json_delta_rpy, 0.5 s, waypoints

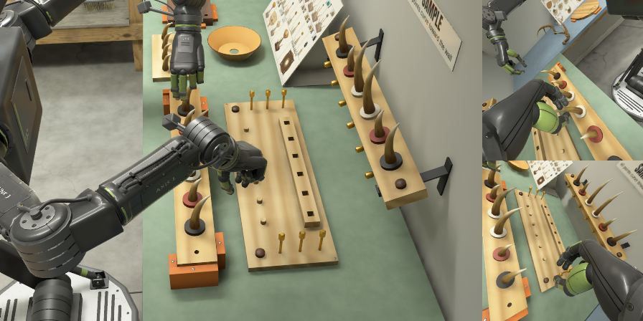R 528 -225 211, -1 0 -100, 73 69 -1, 18, tips 16 31 123, 23 65 125, 6 64 124, -10 40 65, -21 39 59. L 435 97 208, 0 0 -100, 15 99 0, 12, tips 16 -37 122, 23 -64 124, 6 -63 124, -10 -40 64, -21 -39 58. Base. Camera 419 -1076 1089, 10 72 -69, 99 -12 2

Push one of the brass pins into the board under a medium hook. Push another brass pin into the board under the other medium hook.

{"right": {"position": {"x": 78.5, "y": -12.6, "z": -85.1}, "rotation": {"roll": -0.1, "pitch": -0.4, "yaw": -10.9}, "grip": 0.24, "thumb": {"thumb_x": -0.8, "thumb_y": -3.7, "thumb_z": 1.2}, "index": {"index_x": 0.0, "index_y": 2.2, "index_z": 0.3}, "middle": {"middle_x": -0.1, "middle_y": 2.1, "middle_z": 1.1}, "ring": {"ring_x": -0.1, "ring_y": 0.8, "ring_z": 0.0}, "little": {"little_x": 0.3, "little_y": 0.1, "little_z": 0.4}}, "left": {"position": {"x": 96.5, "y": 88.4, "z": -49.0}, "rotation": {"roll": -0.1, "pitch": -0.2, "yaw": 34.5}, "grip": 0.25, "thumb": {"thumb_x": -1.1, "thumb_y": 9.6, "thumb_z": 2.4}, "index": {"index_x": 0.4, "index_y": -3.7, "index_z": 1.1}, "middle": {"middle_x": 0.0, "middle_y": -3.3, "middle_z": 1.1}, "ring": {"ring_x": -0.1, "ring_y": 0.0, "ring_z": 1.5}, "little": {"little_x": 0.0, "little_y": 0.0, "little_z": 0.6}}, "base": {"forward": 0.3, "left": -0.3, "turn_left": 0.0}}
